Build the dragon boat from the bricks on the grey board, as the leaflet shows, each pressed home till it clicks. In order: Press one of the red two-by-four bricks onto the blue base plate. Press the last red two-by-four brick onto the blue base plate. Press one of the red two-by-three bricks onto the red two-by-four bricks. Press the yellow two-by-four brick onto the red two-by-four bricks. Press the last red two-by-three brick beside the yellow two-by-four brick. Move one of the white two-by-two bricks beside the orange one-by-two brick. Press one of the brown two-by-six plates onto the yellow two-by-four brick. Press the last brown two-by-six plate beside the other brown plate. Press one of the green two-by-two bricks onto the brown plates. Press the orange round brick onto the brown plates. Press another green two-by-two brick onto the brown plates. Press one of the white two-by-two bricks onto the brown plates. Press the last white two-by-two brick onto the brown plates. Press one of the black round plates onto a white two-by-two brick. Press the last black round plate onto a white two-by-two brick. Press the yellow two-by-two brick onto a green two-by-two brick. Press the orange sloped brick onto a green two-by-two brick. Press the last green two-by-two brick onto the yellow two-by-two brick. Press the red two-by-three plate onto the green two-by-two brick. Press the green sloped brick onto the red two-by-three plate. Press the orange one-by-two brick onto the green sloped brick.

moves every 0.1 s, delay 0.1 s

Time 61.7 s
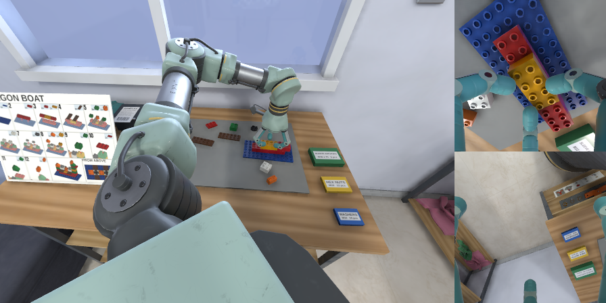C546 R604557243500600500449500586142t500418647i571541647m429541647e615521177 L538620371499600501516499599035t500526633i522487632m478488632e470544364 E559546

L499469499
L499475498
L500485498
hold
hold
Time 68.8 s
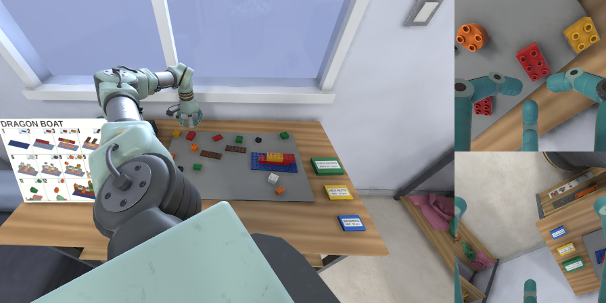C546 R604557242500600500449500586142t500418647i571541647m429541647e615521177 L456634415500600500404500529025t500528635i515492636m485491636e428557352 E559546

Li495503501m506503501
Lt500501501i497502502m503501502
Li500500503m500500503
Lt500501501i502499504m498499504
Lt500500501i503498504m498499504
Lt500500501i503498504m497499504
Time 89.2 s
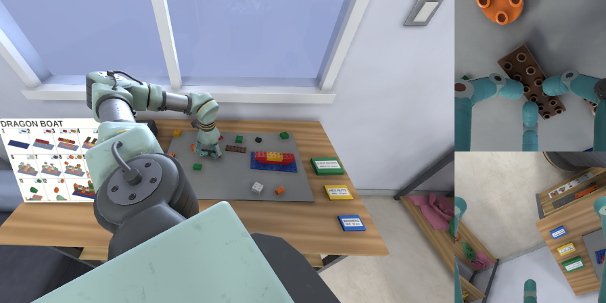C546 R604557243500600500449500586142t500418647i571541647m429541647e615521177 L479644382500600500525500597022t500523633i514491633m485491633e423557349 E559546

L522474495500511500500
L533479494500520500500
L542483493500528500500
L545485492500532500500
L546486492500534500500
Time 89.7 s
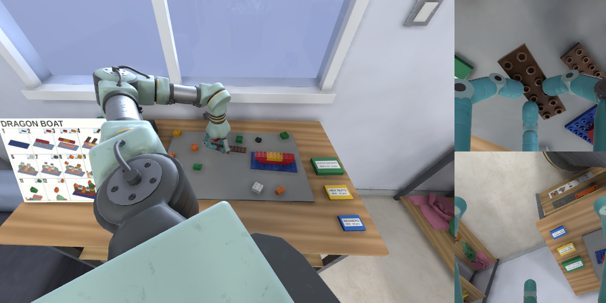C546 R604557243500600500449500586142t500418647i571541647m429541647e615521177 L493636380500600500552500586022t500523633i514492633m485491632e431556353 E559546

L546487492500535500500
L546488492500535500500
Re500500502 L546490492500535500500e543491516
L547492492500535500500
L547493492500535500500
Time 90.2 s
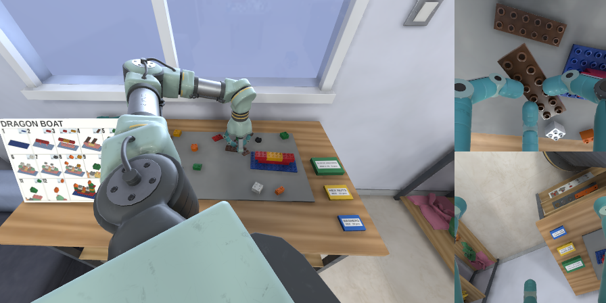C546 R604557243500600500449500586142t500418647i571541647m429541647e615521177 L513632377500600500588500548022t500523633i514492633m485491632e447553360 E559546

L547495492500535500500
L547497491500535499500
L544499492500532499500
L539502493501528499500
L529505494501519500500
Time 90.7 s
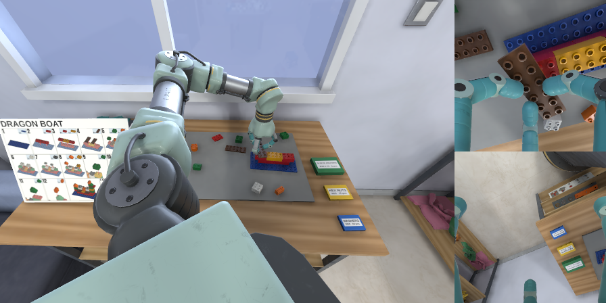C546 R604557243500600500449500586142t500418647i571541647m429541647e615521177 L532631374500600500600500501022t500523633i514492633m485491632e465551364 E559546

L519508496500512500500
L509506497500505500500
hold
hold
hold
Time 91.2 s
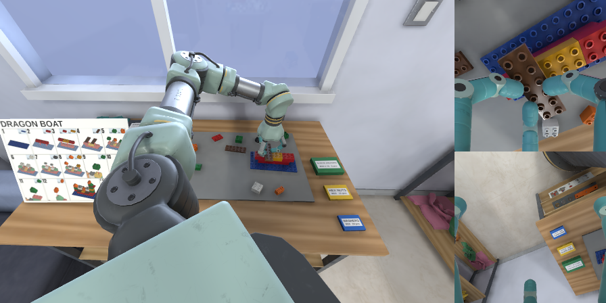C546 R604557243500600500449500586142t500418647i571541647m429541647e615521177 L537634373500600500600500491022t500523633i514492633m485491632e471551364 E559546

Lt500493496i493504496m507504496
L500499499
L499502501501502498500
L498505502502504496500
L497505502503503496500
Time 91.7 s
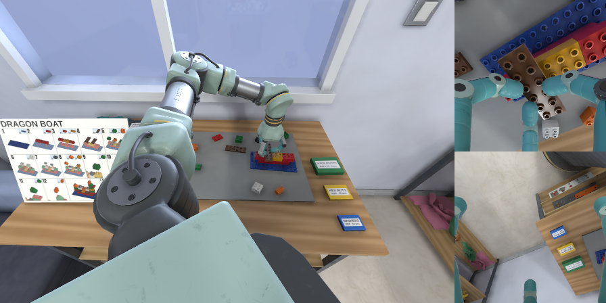C546 R604557243500600500449500586142t500418647i571541647m429541647e615521177 L537635374502600501599498489022t500523633i514491633m485491633e470552364 E559546

L498502500502502497500
hold
hold
L500498499500500500500
hold
L500499499500500501500
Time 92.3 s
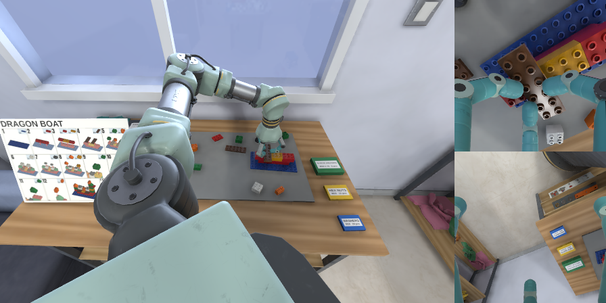C546 R604557243500600500449500586142t500418647i571541647m429541647e615521177 L537636374504600502599496487022t500523633i514491633m485491633e468553364 E559546

L501500498500500502500
hold
L500500499
L500500499
hold
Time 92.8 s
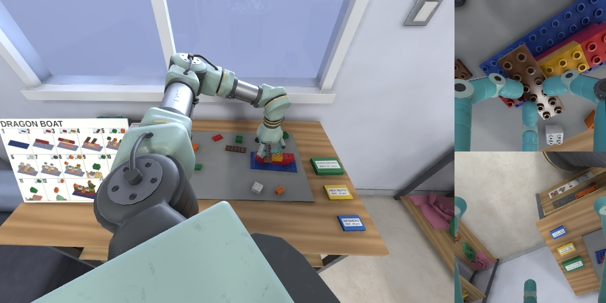C546 R604557243500600500449500586142t500418647i571541647m429541647e615521177 L537636374502600502599498487022t500523633i514491633m485491633e470553364 E559546

L500499499
L499499500
L498499500
L498499499
L498500498
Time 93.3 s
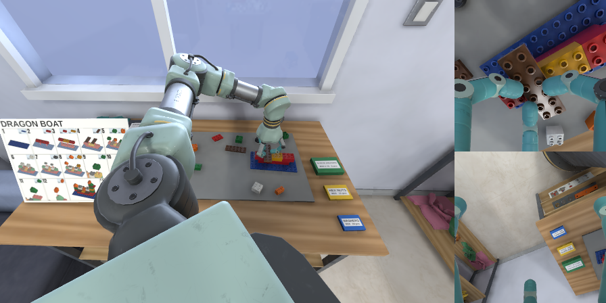C546 R604557243500600500449500586142t500418647i571541647m429541647e615521177 L537637375502600502599498487022t500523633i514491633m485491633e470553364 E559546

L500500497
hold
L501499498
L501502499
L500504499
L499506499
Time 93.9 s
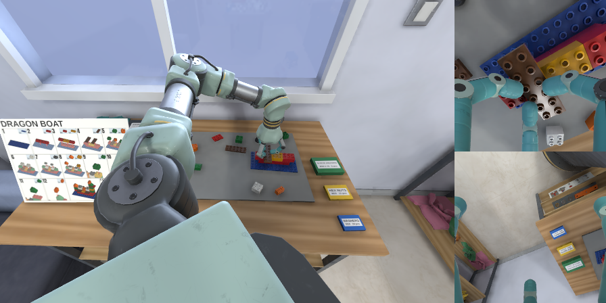C546 R604557243500600500449500586142t500418647i571541647m429541647e615521177 L537637374502600502599498487022t500523633i514491633m485491633e470553364 E559546

L499508499
L499510499
L499510499
L499510499
L499509499
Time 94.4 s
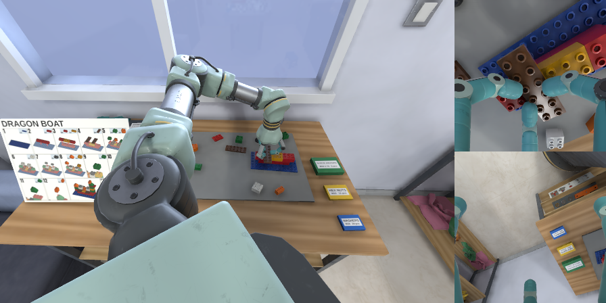C546 R604557243500600500449500586142t500418647i571541647m429541647e615521178 L538638375503600503599497487022t500523632i514491632m485490632e471554365 E559546

L499506499
L499503499
L499500499
L499498499
L499497499
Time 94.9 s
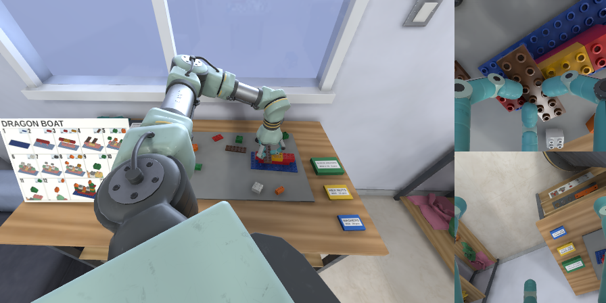C546 R604557243500600500449500586142t500418647i571541647m429541647e615521177 L537638374502600502599498487022t500523632i514491632m485490632e471553364 E559546

hold
L499498499
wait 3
Lt500495497i494504496m506503496
L499497499t500498499i498501499m502501499
Lt500501500i501500500m499500500
L499495499t500502500i502499500m498499500
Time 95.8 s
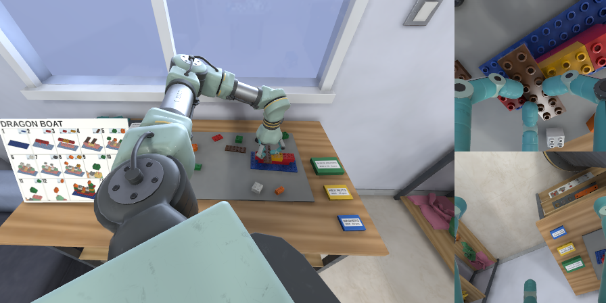C546 R604557243500600500449500586142t500418647i571541647m429541647e615521177 L537638374502600502599498487022t500523633i514491633m485491633e470553364 E559546

L498490499t500504500i503498500m497498500
L496485501t500505500i508496500m494496500
L489484506500503500500t500502500
L482486510500507500500t500499500m496498500
L477492513500517501500i502499500
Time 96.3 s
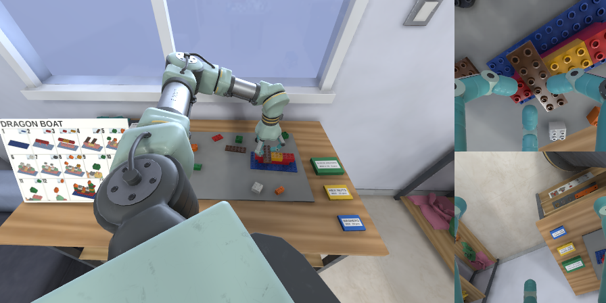C546 R604557243500600500449500586142t500418647i571541647m429541647e615521177 L534633376503600502599498484035t500527633i522487633m479487632e466552364 E559546

L476496514500526501500
L477499515500532501500
L477500514501535501500e489496498
L478500514501535501500
L478501513501536501500
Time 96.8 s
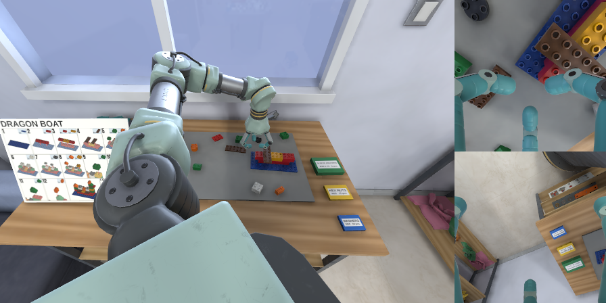C546 R604558243500600500449500586142t500418647i571541647m429541647e615521177 L524633383502600502582499443035t500526633i522487633m478487633e459551363 E559546

L478502513500536501500
L478503513500536501500
L479504512500536501500
L479505512500535501500
L479506512500535501500
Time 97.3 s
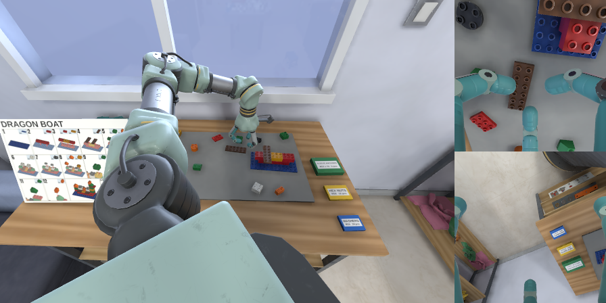C546 R604558243500600500449500586142t500418647i571541647m429541647e615521177 L516635388501600501547500412035t500526633i522487633m478487633e454551362 E559546

L480506512500535501500
L482509511500536501500
L485513508500535501500
L490520505500529501500
L494525502500522500500
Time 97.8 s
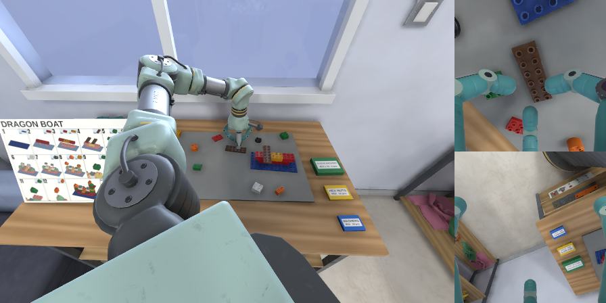C546 R604558243500600500449500586142t500418647i571541647m429541647e615521177 L509640393500600500497500400035t500526633i522487633m478487633e451553361 E559546

L497526501500513500500
L499521500
L499512499
hold
hold
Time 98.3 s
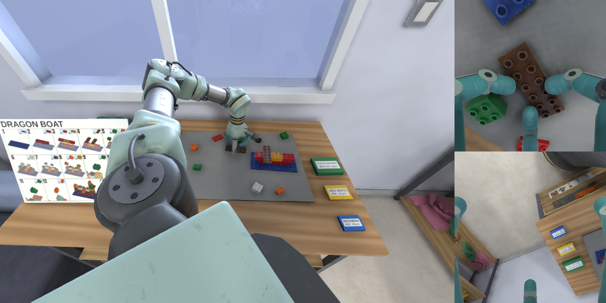C546 R604558243500600500449500586142t500418647i571541647m429541647e615521177 L507649394500600499482499402035t500526633i522487633m478487633e454556362 E559546

L500498499
hold
Lt500495500i496502500m504502500
Lt500494500
Li496503500m504503500
Lt500501500i496503500m504503500
Lt500502499i496503500m504503500
